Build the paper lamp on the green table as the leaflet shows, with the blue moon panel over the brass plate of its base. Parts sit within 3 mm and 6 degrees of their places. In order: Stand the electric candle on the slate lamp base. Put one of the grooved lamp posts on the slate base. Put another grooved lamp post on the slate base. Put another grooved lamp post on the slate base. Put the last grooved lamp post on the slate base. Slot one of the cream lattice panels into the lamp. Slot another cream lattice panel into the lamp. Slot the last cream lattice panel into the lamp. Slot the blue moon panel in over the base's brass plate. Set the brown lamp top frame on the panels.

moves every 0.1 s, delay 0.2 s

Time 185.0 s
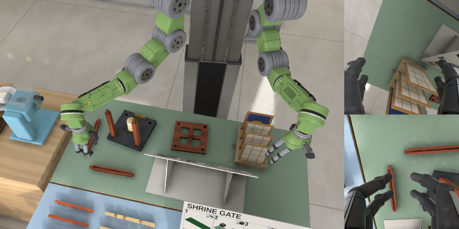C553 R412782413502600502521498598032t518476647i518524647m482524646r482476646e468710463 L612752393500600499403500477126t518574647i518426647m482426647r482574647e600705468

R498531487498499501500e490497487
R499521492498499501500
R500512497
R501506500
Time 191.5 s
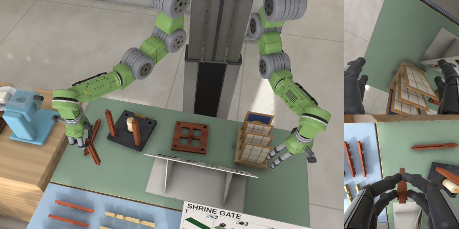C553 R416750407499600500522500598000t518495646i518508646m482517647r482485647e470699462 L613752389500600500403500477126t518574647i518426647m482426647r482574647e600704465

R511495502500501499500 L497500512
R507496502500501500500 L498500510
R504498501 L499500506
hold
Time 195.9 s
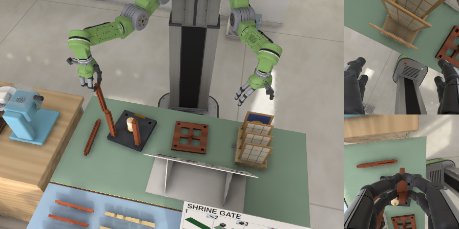C553 R415749478499600500530501595000t518495646i518508646m482517647r482485647e462702539 L592753464500600500403500477126t518574647i518426647m482426647r482574647e580705539

R534506503500505499500
R527505503500504499500
R520504503
R513503502500501499500
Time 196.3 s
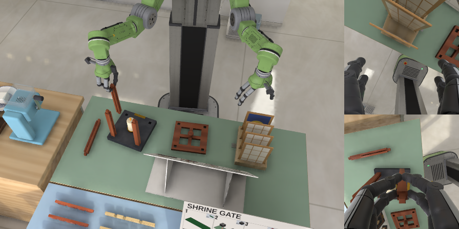C553 R432751480499600499537501593000t518495646i518508646m482517647r482485647e470706545 L592752464500600500403500477126t518574647i518426647m482426647r482574647e580705539

R506502501500501499500
R503501501
hold
hold
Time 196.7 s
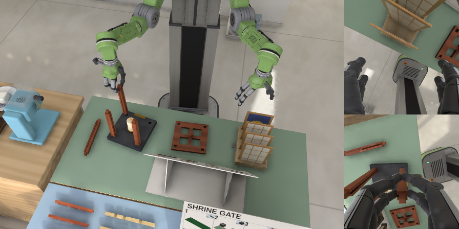C553 R438753480499600499539501592000t518495646i518508646m482517647r482485647e473708548 L592753464500600500403500477126t518574647i518426647m482426647r482574647e580705539

hold
hold
R500501501
R500503501
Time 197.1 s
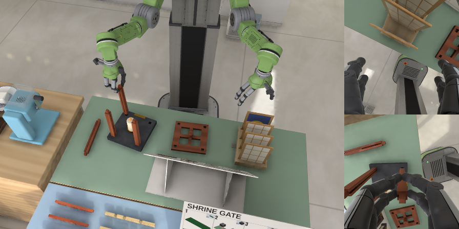C553 R438753480500600499539501592000t518495646i518508646m482517647r482485647e473708548 L592753464500600500403500477126t518574647i518426647m482426647r482574647e580705539

R500505501
R500506501
R501507501
R501507501
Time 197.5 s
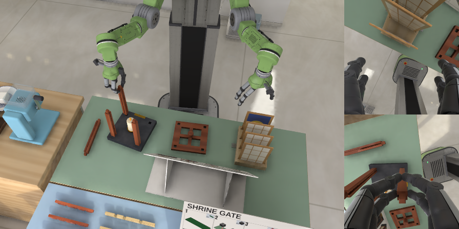C553 R438755480500600499539501592000t518495646i518508646m482517647r482485647e473709548 L592753464500600500403500477126t518574647i518426647m482426647r482574647e580705539

R502506500
R503505499
R503504500
R503502501
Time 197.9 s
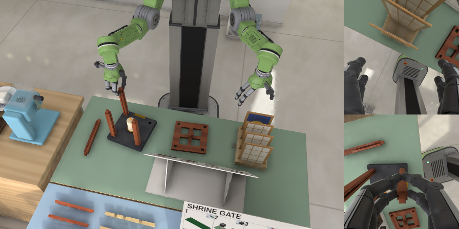C553 R439758480500600499539501592000t518495646i518508646m482517647r482485647e473710548 L592753464500600500403500477126t518574647i518426647m482426647r482574647e580705539

hold
R501500501
hold
hold
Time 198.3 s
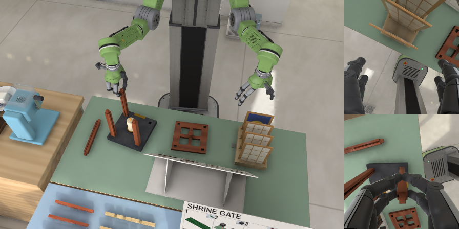C553 R440759480500600499539501592000t518495646i518508646m482517647r482485647e473711549 L592753464500600500403500477126t518574647i518426647m482426647r482574647e580705539

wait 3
R499500502
hold
R500500501
hold
hold
Rt500501499i500499499m500495498r500504498
Rt500492501i500507500m500500499r500499499
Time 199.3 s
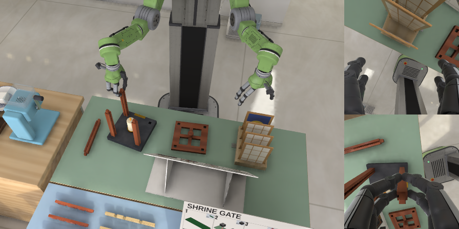C553 R440759480500600499539501592000t518494646i518508646m482517647r482485647e473711549 L592753464500600500403500477126t518574647i518426647m482426647r482574647e580705539

Rt500483501i500515501m500505500r500493500
Rt500481501i500517501m500507500r500492500
Rt500487500m500507500r500492500
Rt500495500i500506500m500504500r500496500
hold
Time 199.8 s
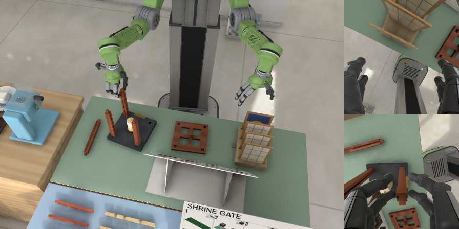C553 R440759480500600499539501592028t518478647i518521647m482522647r482479647e473711549 L592753464500600500403500477126t518574647i518426647m482426647r482574647e580705539

hold
hold
Rt500501500i500499500
hold
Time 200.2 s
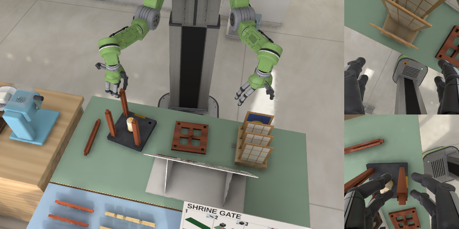C553 R440759480500600499539501592034t518475647i518525647m482524646r482476647e473711549 L592753464500600500403500477126t518574647i518426647m482426647r482574647e580705539

hold
R500497501
R500494501500501500500
R498490502
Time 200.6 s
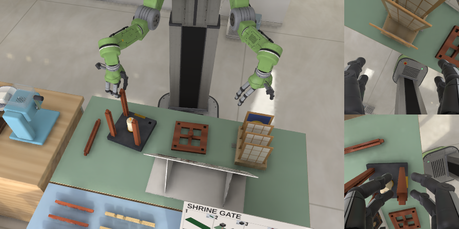C553 R440759480500600499539501592032t518476647i518524647m482524646r482476647e473711549 L592753464500600500403500477126t518574647i518426647m482426647r482574647e580705539

R494488503500502500500
R486490506500507500500
R478496509500512500500
R470507510500519500500
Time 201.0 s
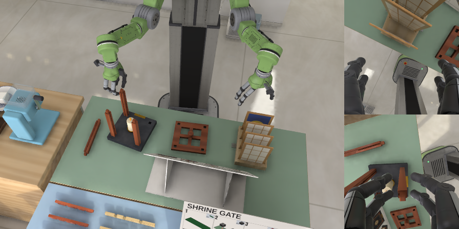C553 R436755481499600499544501590032t518476647i518524647m482524646r482476647e472709548 L592753464500600500403500477126t518574647i518426647m482426647r482574647e580705539

R464519509500526500500
R463529505500531500500
R467537499500534500500
R474543492500535501500
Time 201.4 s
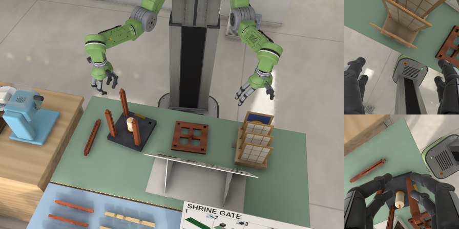C553 R424760484500600499569500572032t518476647i518524647m482524646r482476647e469711546 L592752464500600499403500477126t518574647i518426647m482426647r482574647e580705539

R480547486500536501500
R486549482500536501500
R490547481499534501500
R493540484499528502500
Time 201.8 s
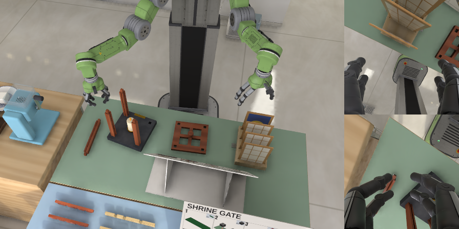C553 R413780479501600501596499526032t518476647i518524647m482524646r482476647e462717540 L592752464500600499403500477126t518574647i518426647m482426647r482574647e580705539

R496531488499523502500
R499520492498516501500
R500512496498509501500
R501505499499504501500
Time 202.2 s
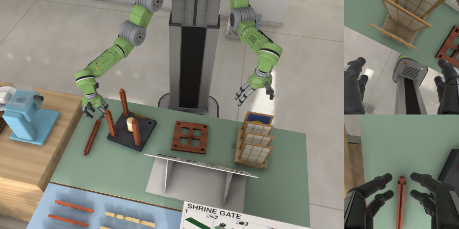C553 R409796473500600501599500487032t518476647i518524647m482524646r482476647e457720533 L592753464500600500403500477126t518574647i518426647m482426647r482574647e580705539

hold
hold
hold
hold
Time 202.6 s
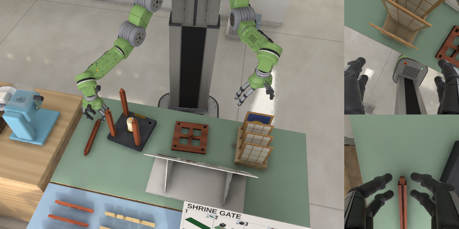C553 R409799472500600500598500481032t518476647i518524647m482524646r482476647e456720532 L592752464500600499403500477126t518574647i518426647m482426647r482574647e580705539

R500503500
R500507500
R501512500
R501516500500499499500t500503500i500497500m500498500r500503500
R501514501t500505500i500495500m500495500r500505500
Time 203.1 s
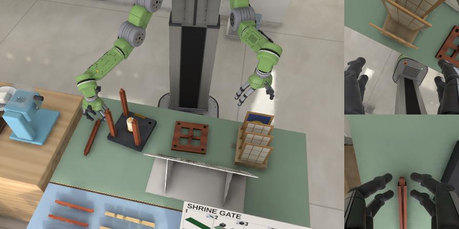C553 R409801472500600500598500481032t518476647i518524647m482524646r482476647e456720531 L592752464500600500403500477126t518574647i518426647m482426647r482574647e580705539

R500509500i500495500r500505500
Rt500505500i500495500m500495500r500505500
Rt500505500i500495500m500495500r500505500
Rt500505500i500495500m500495500
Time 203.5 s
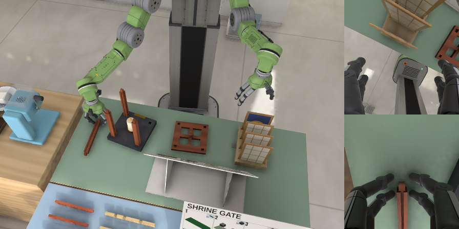C553 R409806471501600500598499482023t518481646i518520647m482520646r482481646e454720529 L592752464500600500403500477126t518574647i518426647m482426647r482574647e580705539

Rt500505500i500495500m500495500r500505500
Rt500505500i500495500m500499500r500500501
Rt500505500i500495500m500501500r500499500
R501501502t500505500i500495500r500499500
